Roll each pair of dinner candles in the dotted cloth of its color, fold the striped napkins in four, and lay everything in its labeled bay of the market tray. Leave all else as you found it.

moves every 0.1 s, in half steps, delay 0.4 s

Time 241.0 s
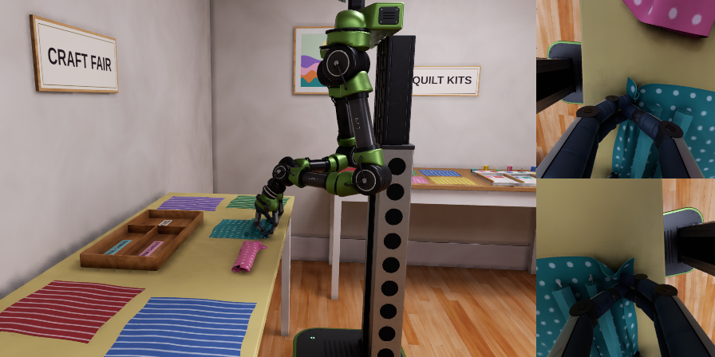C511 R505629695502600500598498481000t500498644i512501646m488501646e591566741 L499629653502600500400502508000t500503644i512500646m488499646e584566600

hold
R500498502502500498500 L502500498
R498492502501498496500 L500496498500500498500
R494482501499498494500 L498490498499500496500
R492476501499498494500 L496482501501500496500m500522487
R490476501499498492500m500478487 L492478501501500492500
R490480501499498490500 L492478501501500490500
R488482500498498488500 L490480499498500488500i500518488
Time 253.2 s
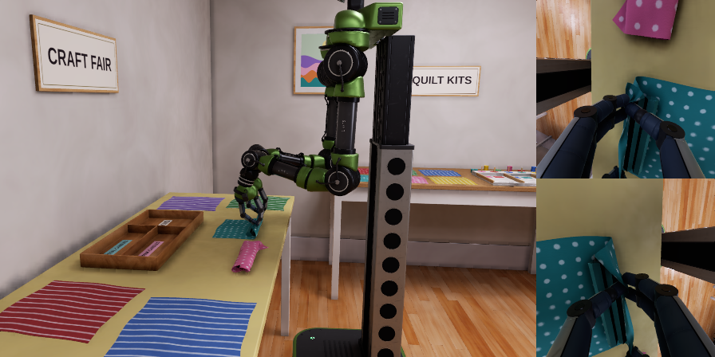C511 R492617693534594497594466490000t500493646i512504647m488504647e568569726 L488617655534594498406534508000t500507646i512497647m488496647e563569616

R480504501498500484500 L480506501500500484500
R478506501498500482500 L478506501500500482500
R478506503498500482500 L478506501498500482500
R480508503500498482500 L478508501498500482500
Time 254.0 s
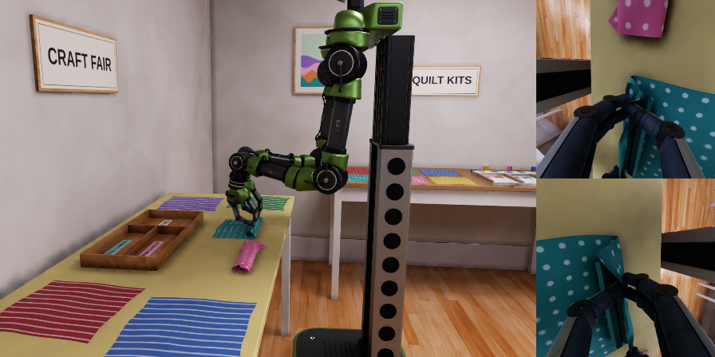C511 R487619693546589497588454490000t500493646i512504647m488504647e559569723 L483619655546589497412547507000t500507646i512497647m488496647e553569620

R494504501499500492500 L492504501
R498502500
hold
hold
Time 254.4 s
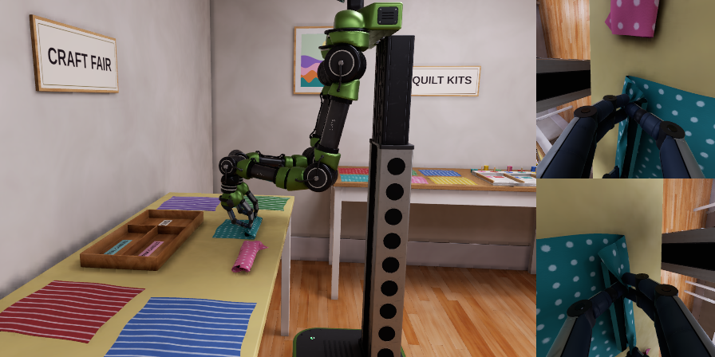C511 R483621693555583496583444491000t500493646i512504647m488504647e550567720 L480621655556583497417556507000t500507646i512497647m488496647e544567624

hold
R496498501501500504500t500515492i500488494m500489494 L496498501499500504500t500485493i500512494m500511495
R492496501501500508500t500504496i500499497m500499497 L492498501499500508500t500496496i500501497m500500497
R488496502500500518500t500491499i500511499m500511499 L488496502500500518500t500508499i500489499m500489499
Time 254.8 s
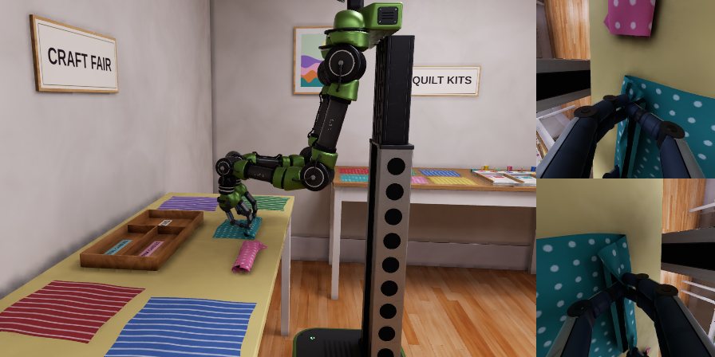C511 R483621693557582496581443491000t500493646i512504647m488504647e548567720 L480621655557582497418557507000t500507646i512497647m488496647e543567624

R488496502502500528500t500487500i500515500m500515500 L488496500502500526500t500513500i500485499m500485500
R486500502503500538500t500485502i500516501m500516501 L486500500503500536500t500515501i500483500m500484501
R484502500504500542500t500492501i500509501m500509501 L484502500504500542500t500508501i500491501m500491501
R478504501502500544500i500503500m500503500 L478504503504500546500m500497500
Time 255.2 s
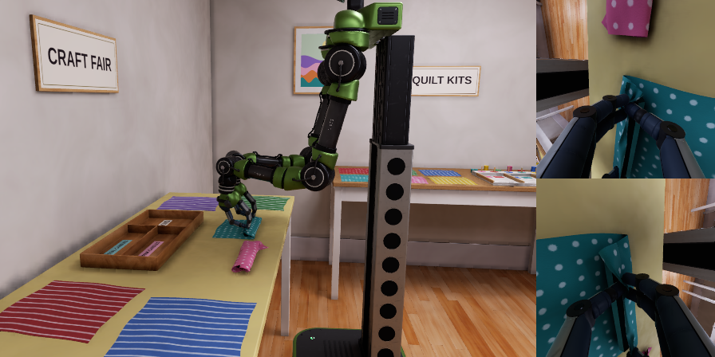C511 R482621694555584497583445491000t500493645i512505646m488504646e548567720 L478621655555584496417555507000t500507645i512496647m488495646e543567624

R472504502502500546500 L472504502502500546500
R464502503502500544500 L464504503502500542500
R460500503503500538500 L458502504503500538500
R459500508502502526500 L455500508502500526500
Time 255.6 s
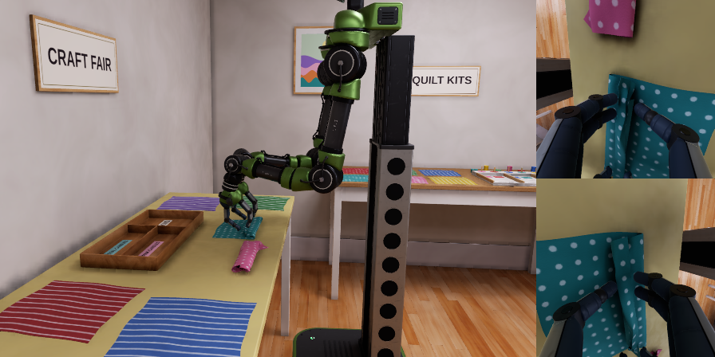C511 R478622694532595498594468490023t500479646i512520647m488519647e558569722 L474622655532595498406532508023t500521645i512480647m488480646e552569621

R457500512502502516500 L455500512502500516500
R458500518501504508500 L454498514501498508500
R458500520501504506500 L456500516501498506500
R460498520501504506500 L454498516501498506500
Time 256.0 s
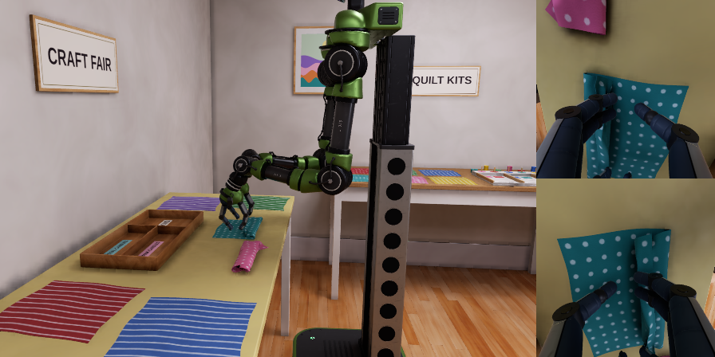C511 R471622694510599499599490490023t500480645i512519647m488519647e563569724 L467623656510599499401510508023t500521645i512481647m488480646e557569619

R462500519501504506500 L458498516499498506500
R464498517501504506500 L459498514
R470498514501504504500 L465498513501500504500
R477498511 L473498510501500504500
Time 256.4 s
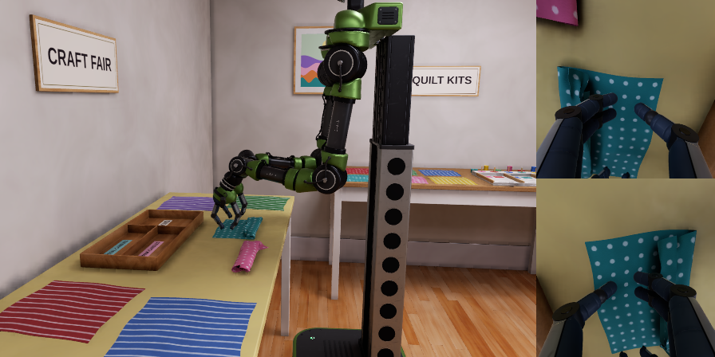C511 R463623698506600500599494487023t500480645i512519647m488519647e559569723 L458623659506600500400506507023t500521645i512481647m488480646e551569621

R485498506500502502500 L483498506
R492500503
hold
hold
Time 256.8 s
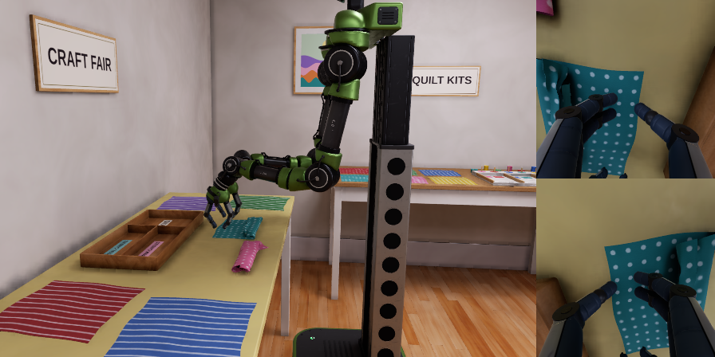C511 R457622700504600500599497485023t500480645i512519647m488519647e556568722 L452623661504600500400504507023t500521645i512481647m488480646e547568623

hold
R504506499 L506506499
R506512499 L510512499
R506520501 L512520498
R506524501 L512524498
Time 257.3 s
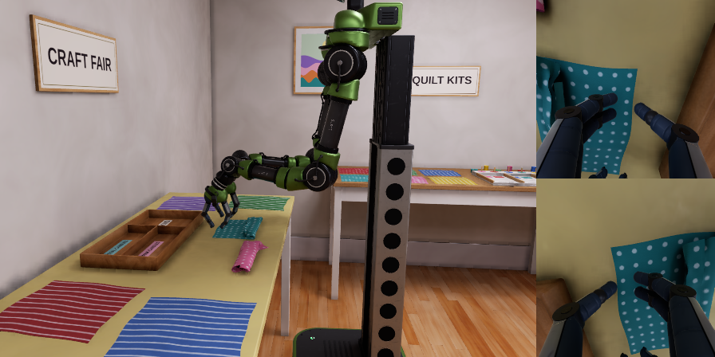C511 R456623701503600500599497485023t500480645i512519647m488519647e555568722 L450622661503600500400503507023t500521645i512481647m488480646e545568624

R506524501 L510524501
R504522499 L506522501
R504516499 L502516500
R502512500 L502512500
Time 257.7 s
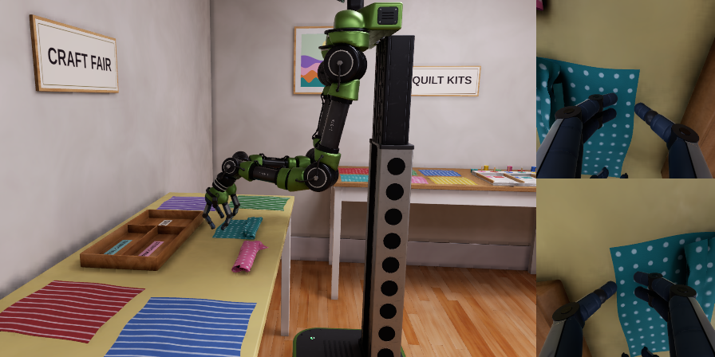C511 R456624701503600500599497485023t500480645i512519647m488519647e555568722 L451624661503600500400503507023t500521645i512481647m488480646e546568624

hold
hold
hold
Rt500504500i500495500m500495500 Lt500496500i500506499m500504500
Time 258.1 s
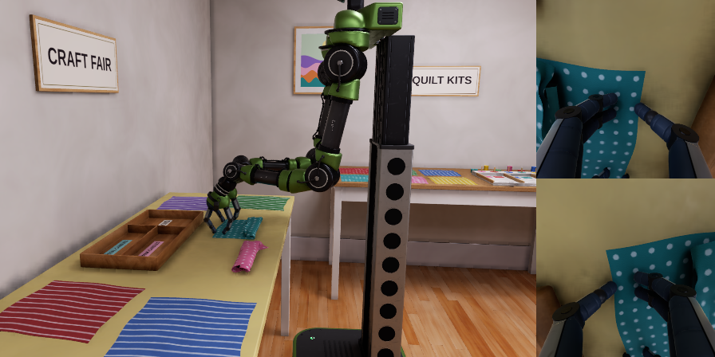C511 R457628701503600500599497485023t500480645i512519647m488519647e555568722 L453629661503600500400503507023t500521645i512481647m488480646e547568624

hold
Ri500495500m500495500 Li500505500m500504500
Rt500504500i500495500m500495500 Lt500496500i500504500m500504500
Rt500504500i500495500m500495500 Lt500496500i500504500m500504500
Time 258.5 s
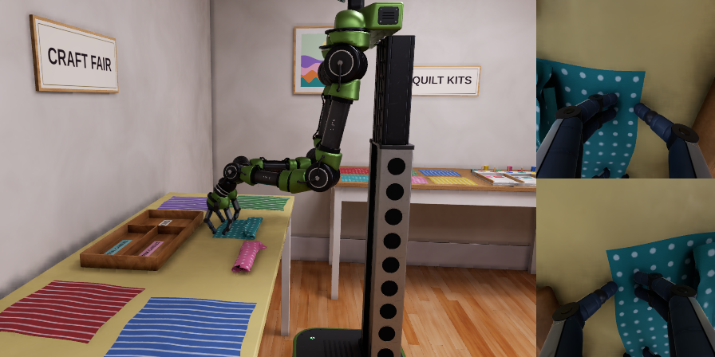C511 R456629701502600500599498485021t500481645i512519647m488518647e555568722 L452629661502600500400502507021t500520645i512481647m488481646e547568624

Rt500504500i500495500m500495500 Li500505500m500504500
Rt500504501i500495500m500495500 Lt500496500i500505500m500504500
Rt500504501i500495500m500495500 Li500504500m500504500
Rt500504500i500494500m500495500 Lt500497501i500505500m500505500
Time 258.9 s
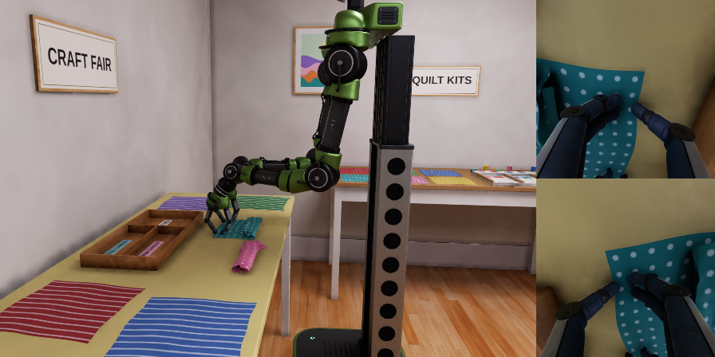C511 R456629701502600500599498485012t500484645i512514647m488513647e555568722 L452629661502600500400502507013t500516645i512487646m488485646e547568624

Rt500506500i500494500m500494500 Lt500497501i500505500m500505500
Rt500506500i500494500m500494500 Lt500496500i500505500m500505500
Rt500505500i500494500m500494500 Lt500495500i500505500m500505500
Rt500506500 Lt500495500i500505500m500505500
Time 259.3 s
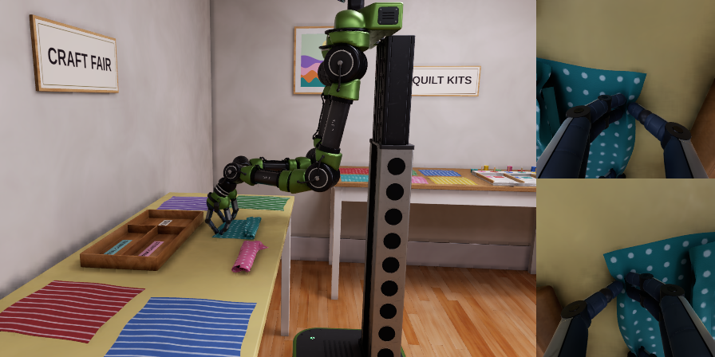C511 R456629701502600500599498485003t500488646i512508647m488508647e555568722 L452629661502600500400502507004t500512645i512492646m488490646e547568624

Rt500507499 Lt500495500m500505500
Rt500509496i500493497m500493497 Lt500494500m500505500
Rt500515492i500488494m500488494 Lt500495498i500505498m500504498
Rt500519489i500484491m500484491 Lt500488494i500510495m500510495
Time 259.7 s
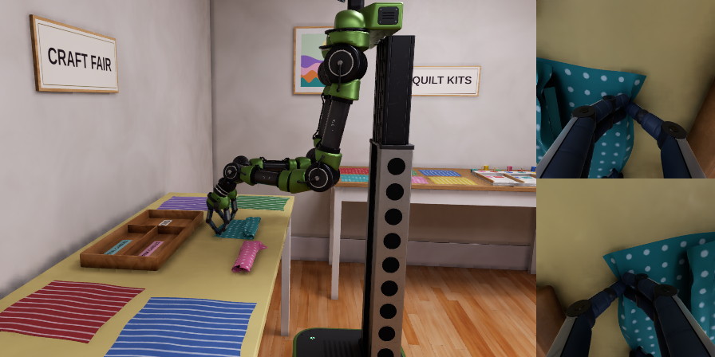C511 R456628701502600500599498485000t500492646i512503648m488503648e555568722 L452629661502600500400502507000t500508646i512496647m488495647e547568624

Lt500482491i500515493m500515493
Ri500485492m500485492 Lt500481490i500515492m500516492
hold
hold
hold
